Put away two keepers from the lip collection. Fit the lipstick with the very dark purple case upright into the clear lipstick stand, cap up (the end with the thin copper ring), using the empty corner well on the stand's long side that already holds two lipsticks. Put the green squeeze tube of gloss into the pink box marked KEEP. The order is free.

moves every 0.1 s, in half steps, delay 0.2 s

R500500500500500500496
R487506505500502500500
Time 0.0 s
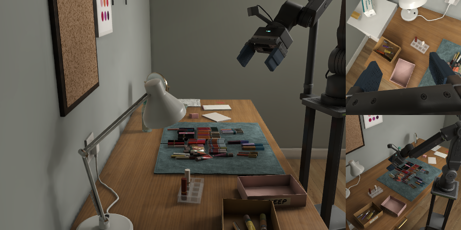C517 R555542499441570459445502583094

R468514511502506500489
R444526518504508499500
R422538526506512499483
R412550537505514497500
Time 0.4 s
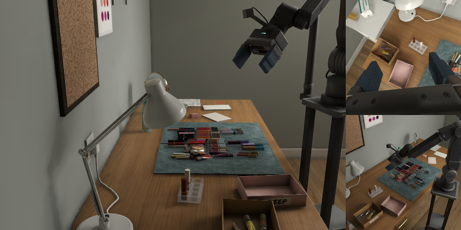C517 R550544501440570462447501585088

R411554545505514497493
R416558550504512497500
R421560555503512495494
R429564560503512495500
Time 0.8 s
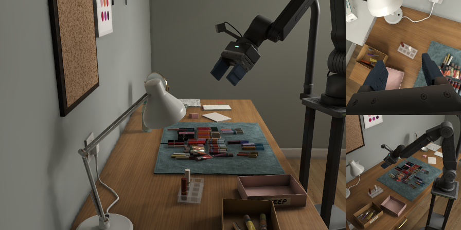C517 R530557510438573471456499590068

R433566563501510496493
R440570565501510494500
R444572567501510494494
R451574567501510494500
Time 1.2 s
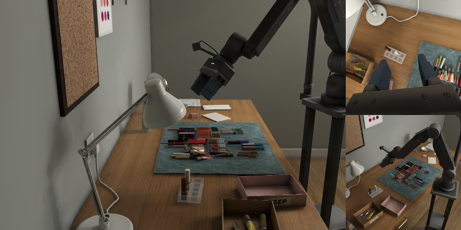C517 R516571523439576477463499593055

R457576570500510492494
R466578572498508492500
R472580573498508492494
R478580572496510493500
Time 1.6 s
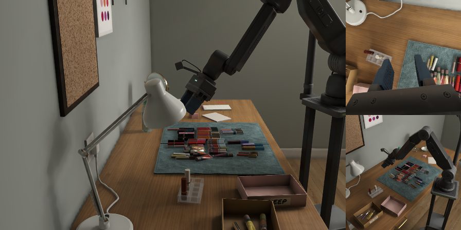C517 R507588538442579480470502595043

R484582573496510493494
R490584571496508493500
R496584570496508491500
R502584569494508491497
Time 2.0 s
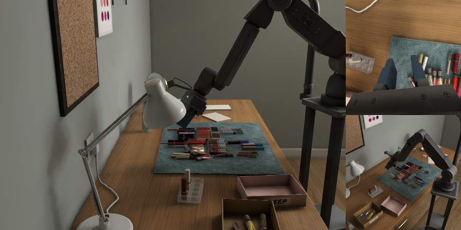C517 R503604551445582482476505597031

R508582568494508493500
R509570555496508493500
R508550539497506495500
R507528523
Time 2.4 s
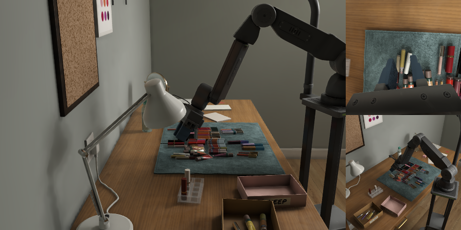C517 R504623567450585482483511598028

hold
hold
hold
R499500496500500500497
